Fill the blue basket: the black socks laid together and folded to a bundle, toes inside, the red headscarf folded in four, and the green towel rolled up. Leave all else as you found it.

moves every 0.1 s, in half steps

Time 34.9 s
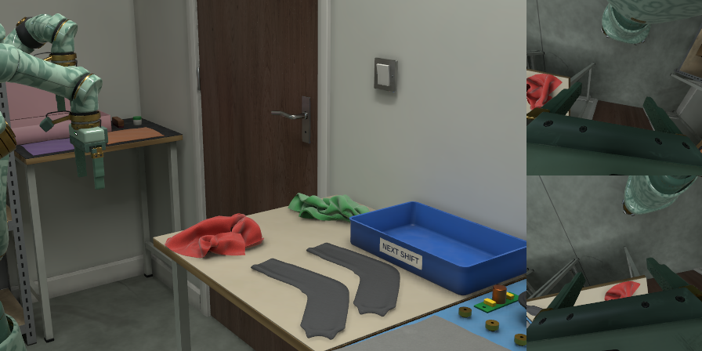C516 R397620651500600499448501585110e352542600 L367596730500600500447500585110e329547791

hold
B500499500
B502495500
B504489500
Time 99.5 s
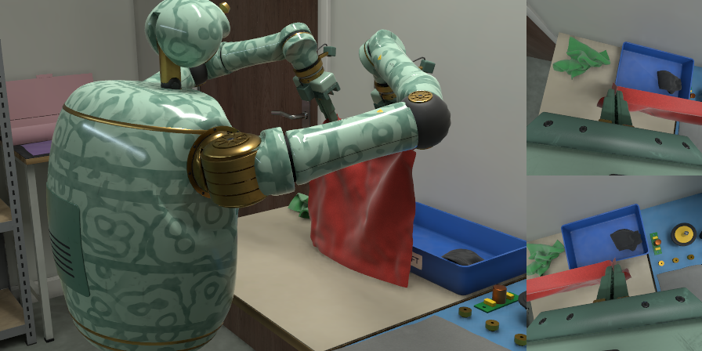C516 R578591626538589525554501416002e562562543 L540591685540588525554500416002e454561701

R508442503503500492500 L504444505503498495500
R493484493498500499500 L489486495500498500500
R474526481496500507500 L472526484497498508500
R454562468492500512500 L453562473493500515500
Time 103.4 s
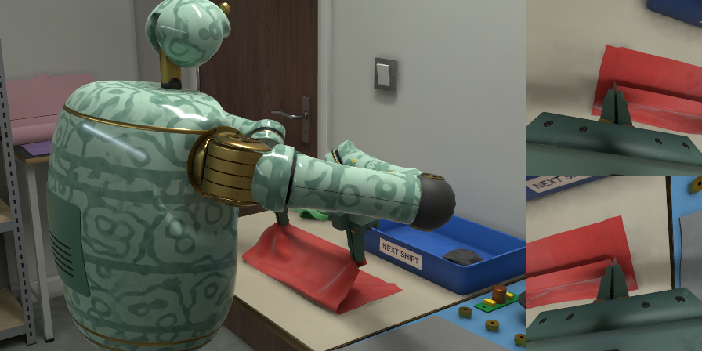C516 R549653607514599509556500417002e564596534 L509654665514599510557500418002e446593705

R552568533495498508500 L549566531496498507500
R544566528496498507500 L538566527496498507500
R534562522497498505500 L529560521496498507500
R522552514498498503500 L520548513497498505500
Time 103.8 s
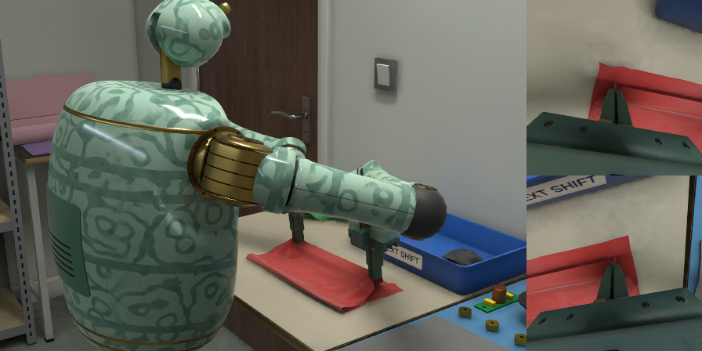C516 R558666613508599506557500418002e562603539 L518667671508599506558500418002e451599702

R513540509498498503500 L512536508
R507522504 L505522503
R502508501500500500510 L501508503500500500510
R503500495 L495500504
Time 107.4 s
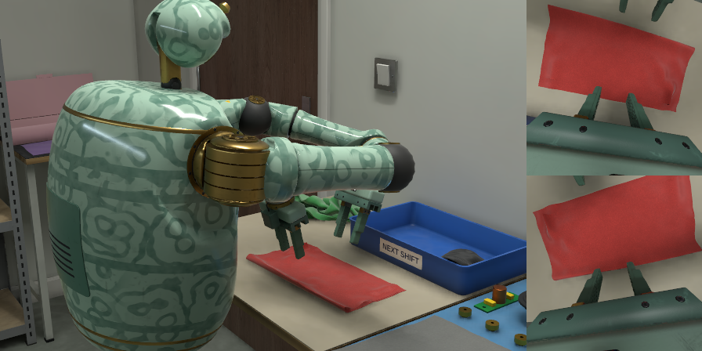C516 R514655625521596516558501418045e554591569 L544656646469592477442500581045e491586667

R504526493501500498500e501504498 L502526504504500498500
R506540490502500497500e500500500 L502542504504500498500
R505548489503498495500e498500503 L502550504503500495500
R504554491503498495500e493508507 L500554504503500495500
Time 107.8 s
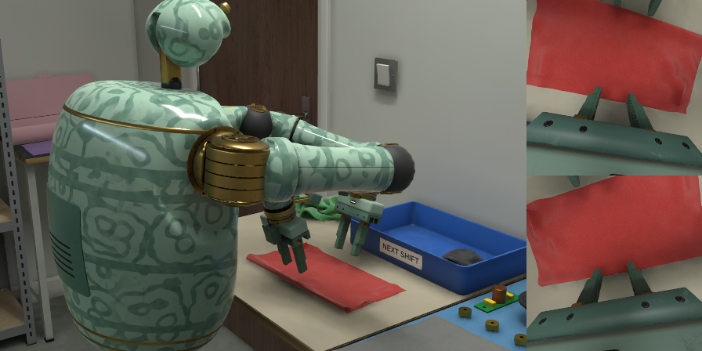C516 R515665623524596517558500419045e554592569 L544665647471593479442500581045e492591665

R502552494503500495500e492516509 L501554503503500495500
R501542498502500497500 L500544500
R500528500 L500528500
R498512499 L500512500501500498500
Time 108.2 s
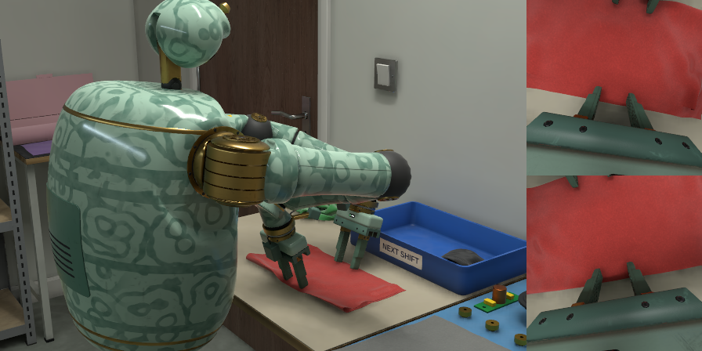C516 R516672623526595518558500419045e553595570 L544672647472594481442500581045e492596663

R498504499500500500496 L500508500501500498496
L500510500
R500506500500500500490 L500510500500500500490
R500506500500498500500
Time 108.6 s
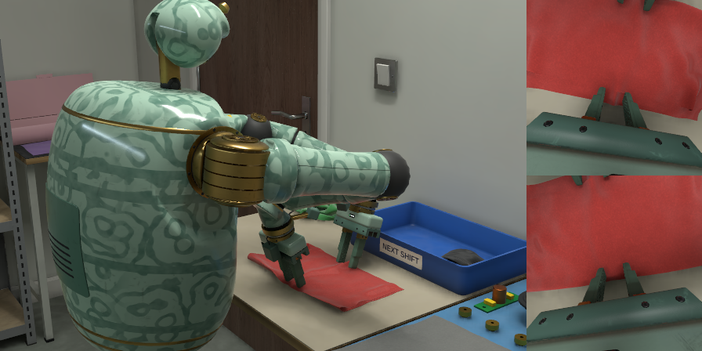C516 R516672623526595518559499419032e553595570 L544672647473594481441499581032e492596663

R502506501499498502490 L498510499500498500490
hold
R503506499500500500490 L497512501500498500490
R503508499500498500490 L497512501500498500490
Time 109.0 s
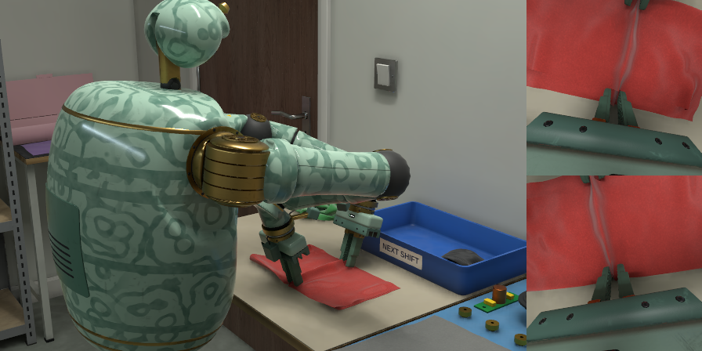C516 R516672623526595518559499420013e553595570 L544672647473594481440500580013e491596664

R501508498500498500494 L497512501500498500493
R501508498499498502494 L497512501499500502493
L497512501499500502500
hold
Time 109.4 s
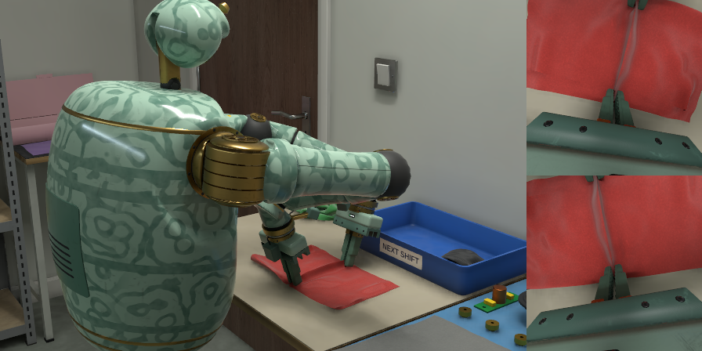C516 R516672623525595519561500420006e553595570 L544672647473594480440500580005e491596664

R503508499500500500500
R503508499500500500490 L497512501500500500490
hold
hold
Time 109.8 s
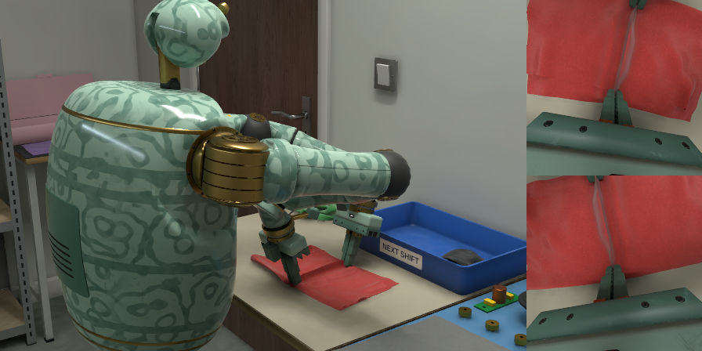C516 R516672623525595520561500421002e553595570 L544672647474594480440500580002e491596664

R501482498494500498500 L499486502497500498500
R503452499492500495500 L499456502493500496500
R503414502488500490500 L502416504489498491500
R502392501484498488500 L502390501484498488500
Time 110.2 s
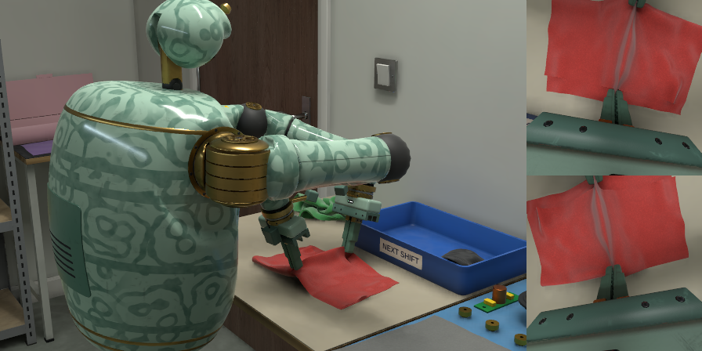C516 R516660623530594513561492421002e553587573 L545661647478594475439507579002e489591671

R505382503483498486500 L504378505483498486500
R513382506483494486500 L508380510481496488500
R527382503484480485500 L509382520484480488500
R542384498485462486500 L505382529484464488500
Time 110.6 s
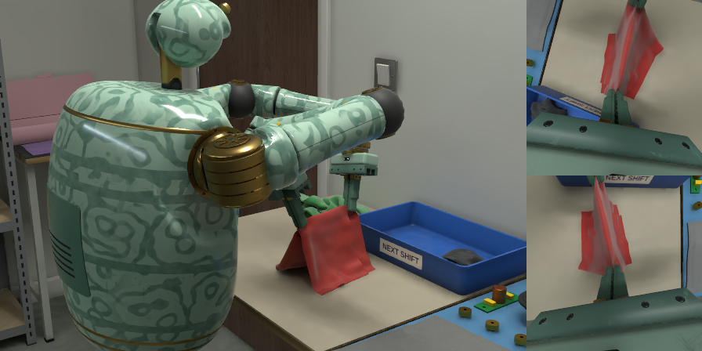C516 R520636624539592507567477429002e550567575 L546636650491592463434522571002e482579682

R552388500486454484500 L507384538484456485500
R562392507487452482500 L514388542485454483500
R575398517489452481500 L523396546487452482500
R586406525491452480500 L531404548490452482500
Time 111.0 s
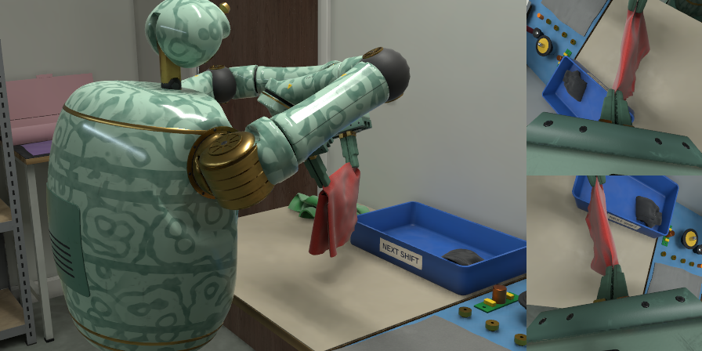C516 R534614626546588513583463458002e550548565 L550614659516588455418537543002e471572693

R597418534494452480500 L542416553490452482500
R607430540495452478500 L550428558491452480500
R616446548497452479500 L557444563495452478500
R623458557500452478500 L562456563496452476500
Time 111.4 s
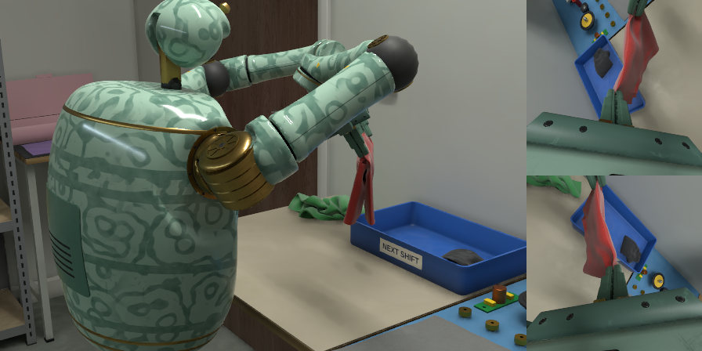C516 R556600635551582526586450489002e551542555 L560600672543582461415550512002e466568695

R626474562502452478500 L565472561498452477500
R629488566502452478500 L570484561500452478500
R630502567505452477500 L571498560502452478500
R628512570507450478500 L570510557505452477500
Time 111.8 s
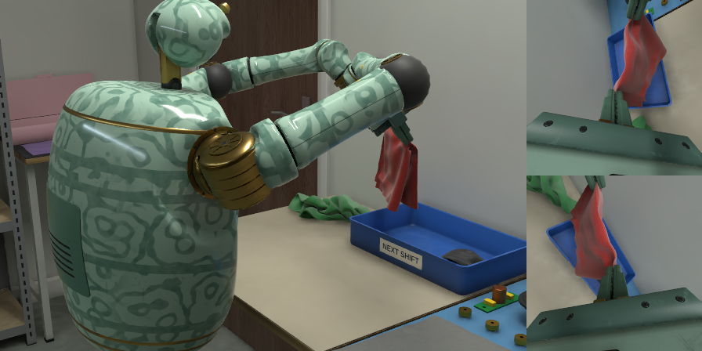C516 R583598649551574545576437517002e556550553 L574597685565573480424563484002e467570695

R626526571509450479500 L570524554507452478500
R623538572510452480500 L567532550507454478500
R614552571513458480500 L568548546509460479500
R601564565515468481500 L567558543510468480500
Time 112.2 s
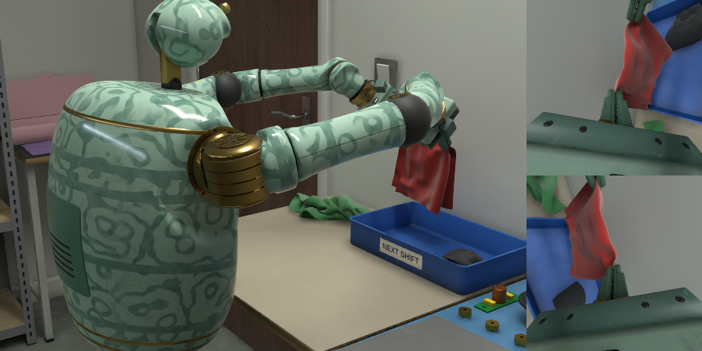C516 R608605664542564564559427535002e558567560 L588605695577564505441574467002e473575691

R577572550514482483500 L559568538511480483500
R554574535512494484500 L547568530510490485500
R531566522509500487500 L532562521509496487500
R516554512505500492500 L519550512506500490500
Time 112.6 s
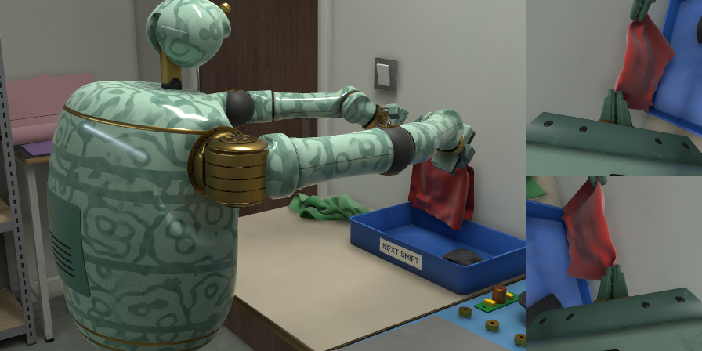C516 R618618670545555570549419533002e554583571 L597618701582555514451581467002e480584684

R506532506 L508530503
R499512502501500498500
L499500497
hold
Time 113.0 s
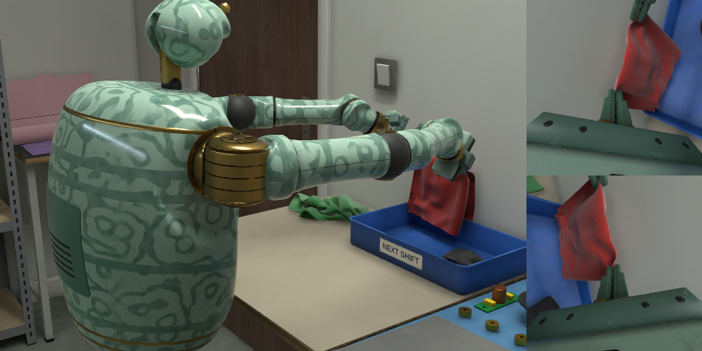C516 R619621671545554571548418532002e553586573 L598620702583554514452582469002e481587683

R498500499
hold
R498500499
hold
